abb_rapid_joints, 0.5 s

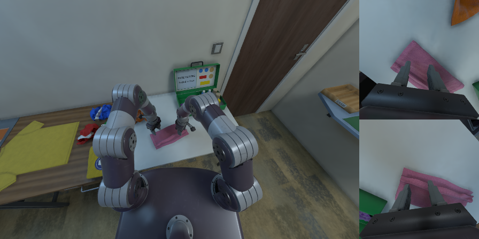R joints -24 37 42 71 1 28 -36, 456 -14 75, 2 2 -100, -85 52 -1, 44. L joints -2 42 28 88 4 24 -123, 458 171 76, -2 -3 -100, 86 -51 0, 44. Torso joints 731. Base. Head 0 54. Camera 16 1 837, 58 0 -81, 0 -100 0
T_ROB_R: MoveAbsJ [-23.5,37.3,41.8,70.9,1.4,28.1,-36.3], vmax, fine, tool0;
T_ROB_R: g_MoveTo 44.4;
T_ROB_L: MoveAbsJ [-1.7,41.6,27.7,88.4,4.5,23.5,-123.3], vmax, fine, tool0;
T_ROB_L: g_MoveTo 44.4;
Set_torso [731.3];
Set_base [0.0,0.0,0.0];
Set_head [0.0,54.4];

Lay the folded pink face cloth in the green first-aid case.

T_ROB_R: MoveAbsJ [-25.3,35.3,42.2,73.1,1.4,26.9,-15.0], vmax, fine, tool0;
T_ROB_L: MoveAbsJ [-1.3,45.0,24.6,82.3,3.5,29.8,-142.5], vmax, fine, tool0;
